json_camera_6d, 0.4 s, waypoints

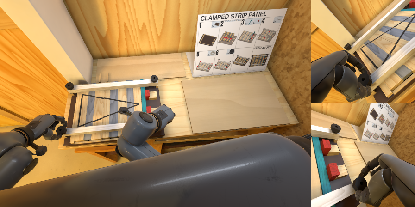R 20 71 612, 0 44 90, 71 -63 30, 15, tips 15 24 123, 25 69 125, 6 44 65, -13 41 58. L -383 108 596, 2 44 90, -2 90 -44, 15, tips 17 -26 124, 26 -70 125, 6 -44 66, -13 -41 58. Base. Head -12 63. Camera 676, 0 -45 -89
{"right": {"position": [0.020, 0.071, 0.612], "rotation": [-0.700, -0.643, 0.312, 0.715, -0.631, 0.303], "gripper": 0.015, "thumb": [0.015, 0.024, 0.123], "index": [0.025, 0.069, 0.125], "middle": [0.006, 0.044, 0.065], "ring": [-0.013, 0.041, 0.058]}, "left": {"position": [-0.383, 0.108, 0.596], "rotation": [1.000, 0.010, -0.028, -0.021, 0.898, -0.439], "gripper": 0.015, "thumb": [0.017, -0.026, 0.124], "index": [0.026, -0.070, 0.125], "middle": [0.006, -0.044, 0.066], "ring": [-0.013, -0.041, 0.058]}, "base": [0.000, 0.000, 0.000], "head": [-0.209, 1.102]}

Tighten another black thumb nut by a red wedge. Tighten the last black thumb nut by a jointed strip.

{"right": {"position": [0.020, 0.068, 0.613], "rotation": [-0.925, -0.343, 0.166, 0.381, -0.834, 0.400], "gripper": 0.020, "thumb": [0.015, 0.021, 0.123], "index": [0.026, 0.072, 0.125], "middle": [0.006, 0.044, 0.067], "ring": [-0.013, 0.040, 0.059]}, "left": {"position": [-0.383, 0.109, 0.596], "rotation": [0.956, -0.270, 0.113, 0.292, 0.861, -0.417], "gripper": 0.019, "thumb": [0.016, -0.023, 0.124], "index": [0.026, -0.073, 0.125], "middle": [0.006, -0.044, 0.068], "ring": [-0.013, -0.040, 0.059]}, "base": [0.000, 0.000, 0.000], "head": [-0.211, 1.099]}
